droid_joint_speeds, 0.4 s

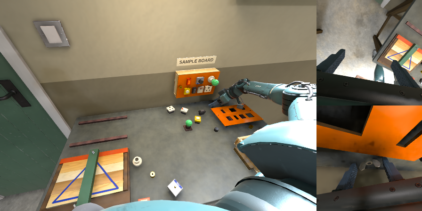R joints 69 74 -97 44 -39 49 111, 485 -652 20, 54 17 -82, -30 95 0, 60. L joints -35 129 39 92 121 -87 25, 458 349 288, 0 0 -100, 0 -100 0, 110. Torso joints 388. Base. Head -28 39. Camera 105 -41 507, 68 -37 -63, -48 -88 0

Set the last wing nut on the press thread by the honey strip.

[0.00, 0.00, 0.00, -0.01, 0.00, 0.00, 0.00, 0.82, 0.00, 0.00, 0.00, 0.00, 0.00, 0.00, 0.00, 0.00, 0.000, 0.000, 0.000, 0.000, 0.00, 0.00]
